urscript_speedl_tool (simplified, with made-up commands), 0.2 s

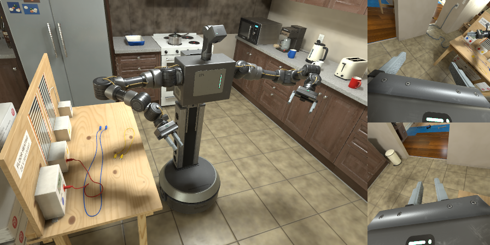R 13 716 858, 62 53 -58, -68 0 -73, 30. L 692 611 1127, -52 44 -73, -85 -17 51, 110. Base. Camera 976, 3 56 83, 100 -6 0

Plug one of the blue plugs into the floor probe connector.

right: speedl(in_tool([0.000, 0.000, 0.000, 0.00, 0.00, 0.00]), a=5)
right: rq_move(186)
left: speedl(in_tool([0.000, 0.000, 0.000, 0.00, 0.00, 0.00]), a=5)
left: rq_move(0)
set_base([-0.002, 0.000, -0.27])
